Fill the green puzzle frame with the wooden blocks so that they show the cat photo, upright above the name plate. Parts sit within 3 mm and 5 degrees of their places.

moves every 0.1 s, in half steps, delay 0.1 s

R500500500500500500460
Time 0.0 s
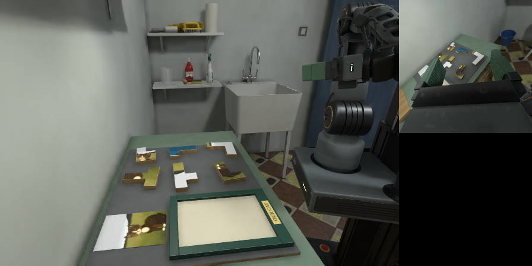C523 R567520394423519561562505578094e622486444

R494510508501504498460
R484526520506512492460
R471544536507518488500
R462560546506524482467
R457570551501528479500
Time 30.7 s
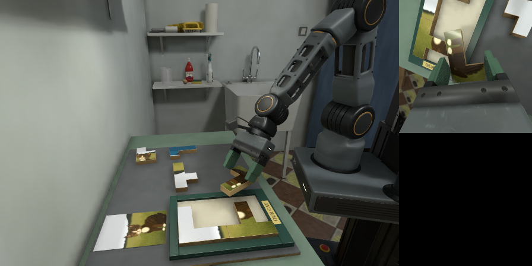C523 R523585371456579458434502575071e600484413

R506500482500460502500
R506500482500460502500
R506500482500460502500
R506500482500460502500
R506500480500460500500
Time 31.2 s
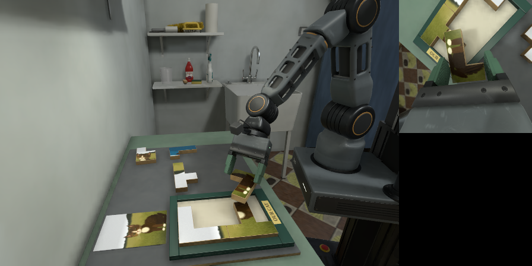C523 R524585366474579444410500543071e595485412

R508502480500460500500
R508502482500462502500
R508502482499462502500
R508502480498460500500
R506506480500460500500
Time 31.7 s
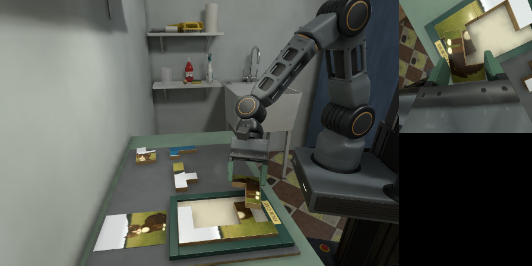C523 R526586361493578438401500511071e589488410

R507514484500464500500
R507524488500468498500
R504524493499478496500
R501516496500490498500
R500506500
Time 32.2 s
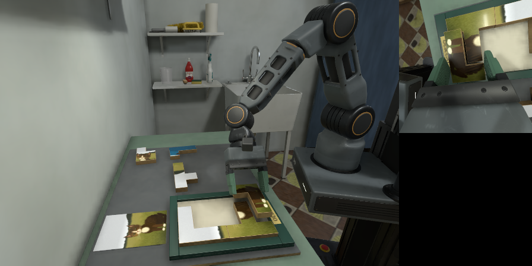C523 R527590358509578438401501487071e581492408

hold
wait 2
R500500500
R500504500500498500500
R500508500
R500510500
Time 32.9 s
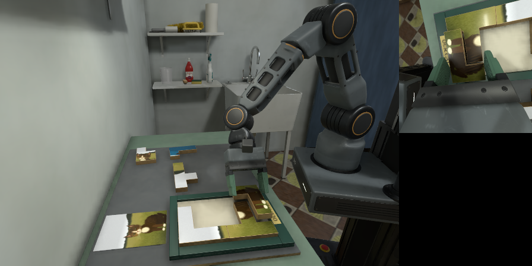C523 R527591358509578438401501487071e580492408

R500510500
R498510499
R498508499
R500510498
R502510500
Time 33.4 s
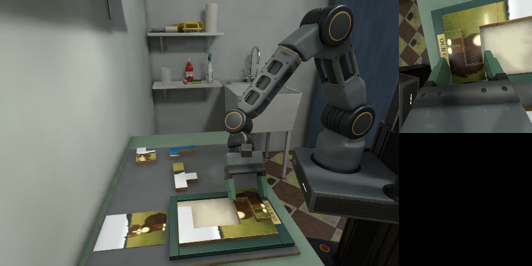C523 R527594358509578438401501487071e578493407

R502508501
R502504501
R500506502
R500508500
hold
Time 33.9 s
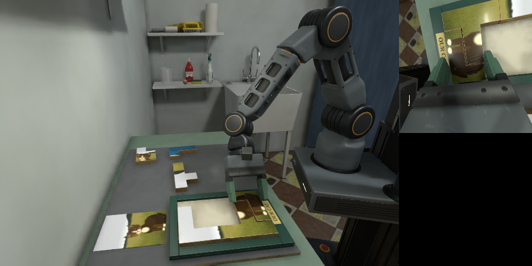C523 R527596358509578438401501487071e577494407

R500500500
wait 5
R500500500500500500510
R500500500500500500507
hold
hold
hold
hold
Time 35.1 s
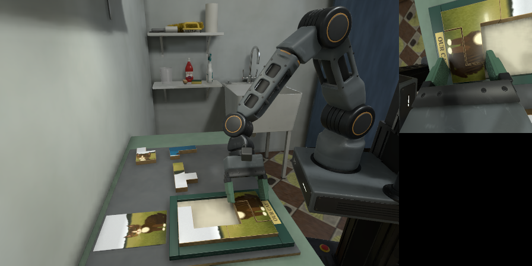C523 R527596358509578438401501487078e577494407

R500494500
R500474500
R495454505500500502510
R477442518497502505500
R454448533495502505500
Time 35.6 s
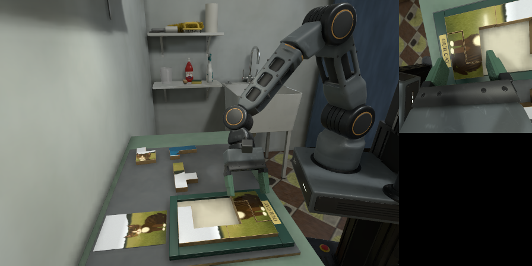C523 R524586361507577437401499488078e582491409

R434468553495502503500
R421488564496502499500
R415498567497498497500
R415500567497496497500
R415500567498494499500
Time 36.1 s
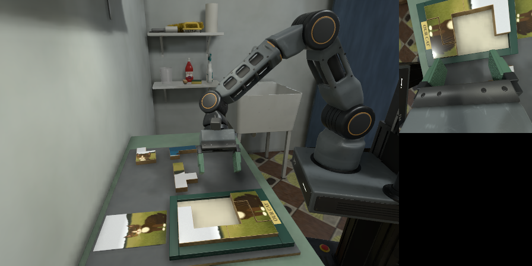C523 R505583375508575435401499487088e571497415

R418502569500494498500
R423512564500496500500
R431522555500496500500
R449530543502498500500
R465532527501500498500
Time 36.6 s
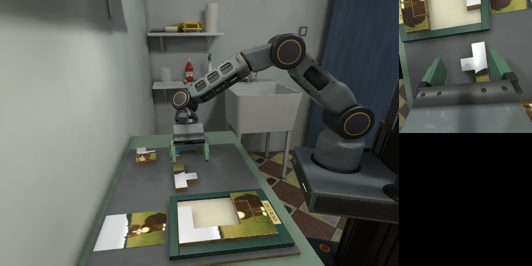C523 R486588392512575435402501482088e556511421

R484520512
hold
hold
hold
R502512489
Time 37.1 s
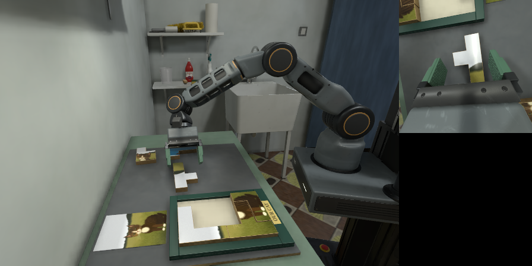C523 R485590392512575435402501483088e554514422

R503524479500498502500
R504534481
R504534489500500500500
R501524496
R500512498
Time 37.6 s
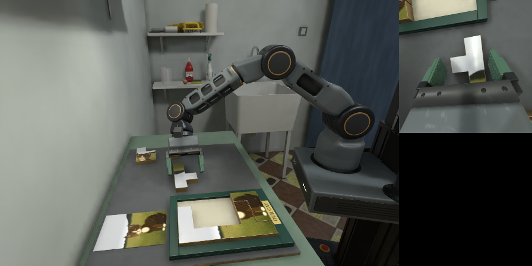C523 R485597389512575435402501482088e552516420

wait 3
R500500500500500500460
R500500500500500500460
R500500500500500500460
hold
R500500500500500500460
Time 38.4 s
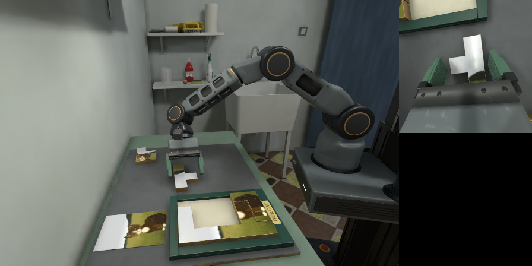C523 R485598389512575435402501482078e552516420

R500500500500500500460
R500500500500500500490
R500500500500500500490
R500490500500500500490
R500470500
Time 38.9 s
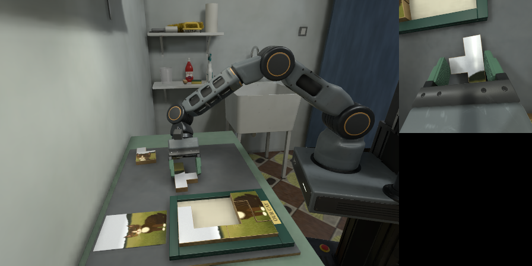C523 R485597389512575435402501482071e552516420

R501454498499508502500
R501450494497520505500
R501458487495530505500
R501466479495536505500
R504478472495538503500
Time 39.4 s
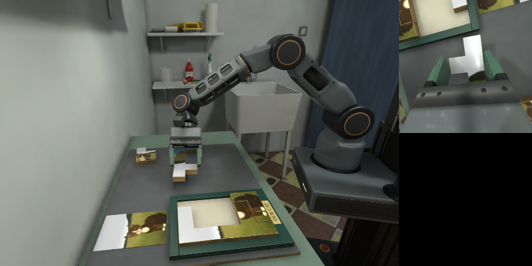C523 R486586385494573432400497505071e560506420

R507486470496538501500
R507492470496538501500
R506494472496538501500
R506496474498538499500
R507498476498538499500
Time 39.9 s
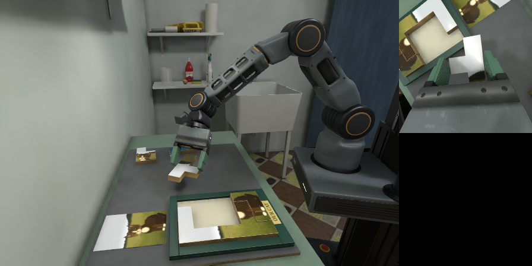C523 R487584378471572436408498539071e569498416

R506500474498538499500
R506500474498538499500
R505500476500538498500
R507498478500538498500
R507498476500538498500
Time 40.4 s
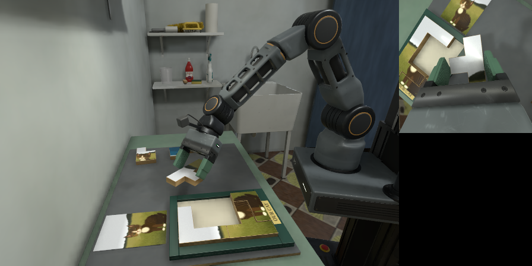C523 R489584372453571448425499566071e576494411

R508500473500538498500
R508500473500538498500
R510500473500538498500
R510498473500538498500
R510500471501538498500
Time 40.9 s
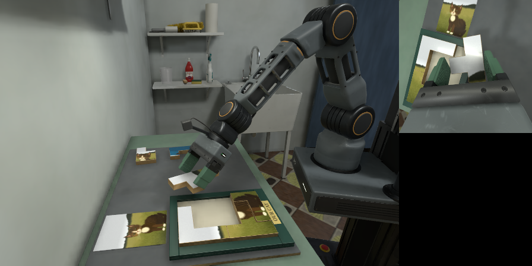C523 R491584365440572467452501588071e581492405

R513502468501538498500
R514504464501538496500
R514514466501534496500
R512530472501530496500
R507532484501520496500
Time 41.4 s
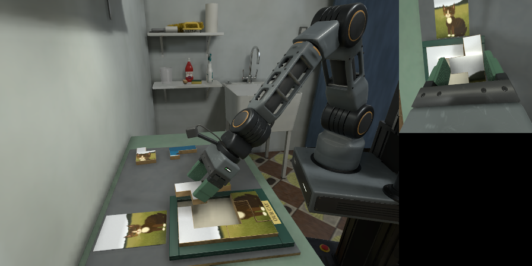C523 R494588357435575489483500599071e581494397

R503518493
R502508500500502500500
R500502500
hold
hold
